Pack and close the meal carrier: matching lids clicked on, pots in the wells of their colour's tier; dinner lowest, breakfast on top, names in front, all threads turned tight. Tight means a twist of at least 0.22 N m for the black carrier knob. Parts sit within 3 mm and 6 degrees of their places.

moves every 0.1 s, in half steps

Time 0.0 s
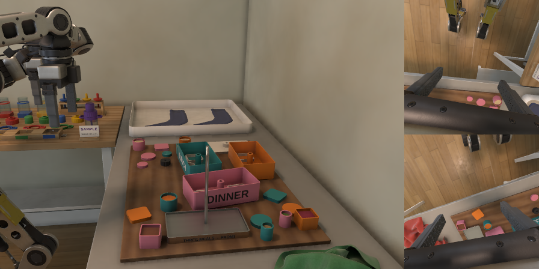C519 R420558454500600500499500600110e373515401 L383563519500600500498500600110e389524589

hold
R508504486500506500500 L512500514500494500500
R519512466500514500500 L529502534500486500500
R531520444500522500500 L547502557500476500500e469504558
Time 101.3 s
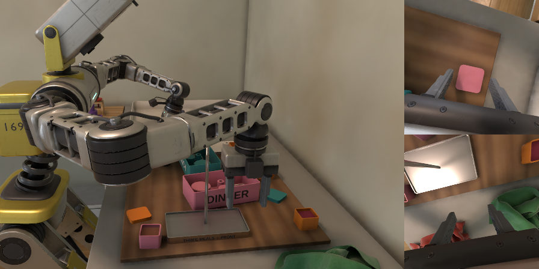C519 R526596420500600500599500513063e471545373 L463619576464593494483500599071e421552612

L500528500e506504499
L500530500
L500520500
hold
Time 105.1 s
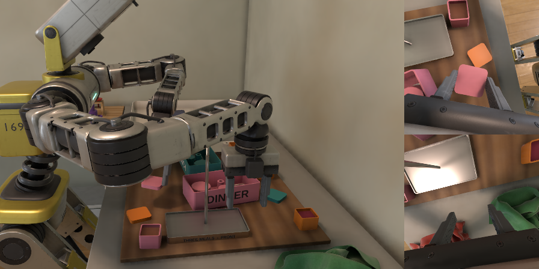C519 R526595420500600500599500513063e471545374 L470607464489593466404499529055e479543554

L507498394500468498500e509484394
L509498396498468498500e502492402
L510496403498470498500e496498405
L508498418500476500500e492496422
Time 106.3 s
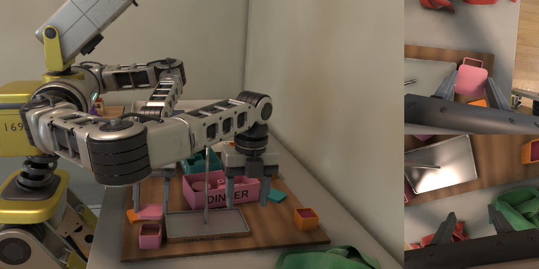C519 R526595420500600500599500513063e471545374 L473608431498592462400497498055e479544523

L504520470491498509500
L502520482491500509500
L501522494491500509500
L500518500493500505500
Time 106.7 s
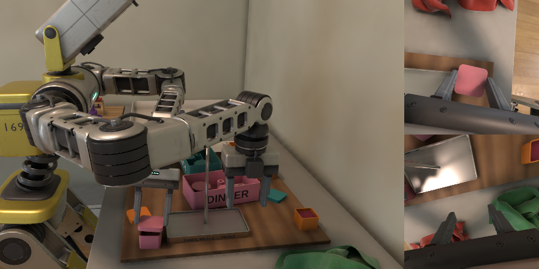C519 R526595420500600500599500513063e471545374 L473613427492589456400491498055e479550522

L500512502
L498506498
L495502495
L495504495507500495500
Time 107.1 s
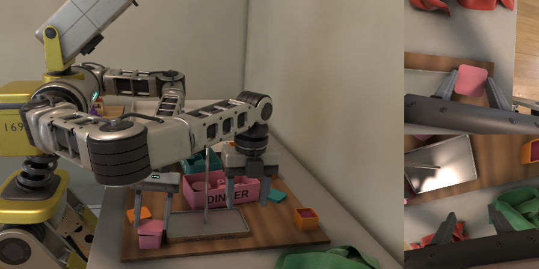C519 R526595420500600500599500513063e471545374 L473615427492589454401490498055e479552522

L498506498511500489500
L500508498514500486500
L500510500512500487500
L500508500507500493500
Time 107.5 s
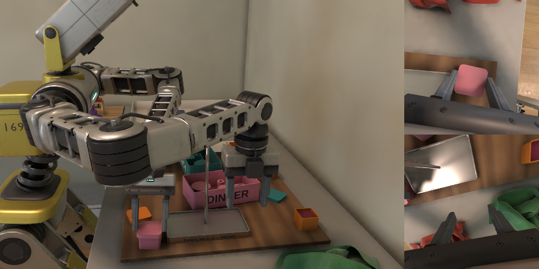C519 R526595420500600500599500513063e471545374 L472616426500593462400499498055e478548516

hold
hold
L500510502502500500500
L499518504
L498524504
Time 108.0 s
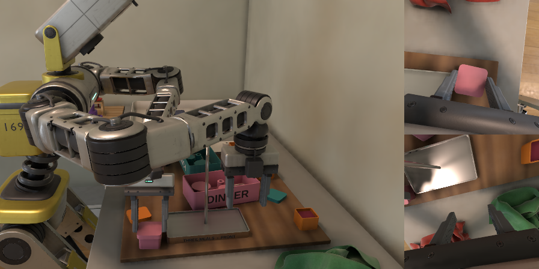C519 R526595420500600500599500513063e471545374 L472617426501593463400500497055e477547516

L497528506504500501500
hold
L497528506
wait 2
L500512502502500500500
L502494500
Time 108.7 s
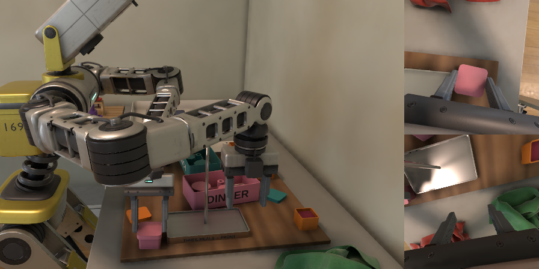C519 R526595420500600500599500513063e471546373 L472617426501593463400500497055e477548516

L504468502500498500500
L505440507498494500500
L513430524500484500500
L523434537500472500500
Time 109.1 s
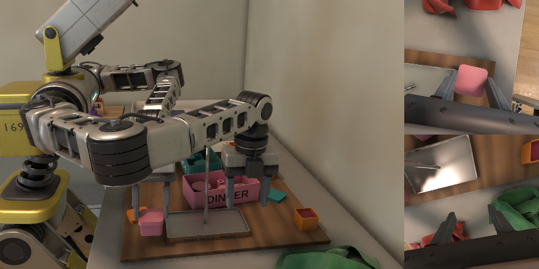C519 R526595420500600500599500513063e471546374 L474607428503593463400500492055e478542519

L530452546500466500500
L532472550500464502500
L532488550500464502500
L532494550500464500500
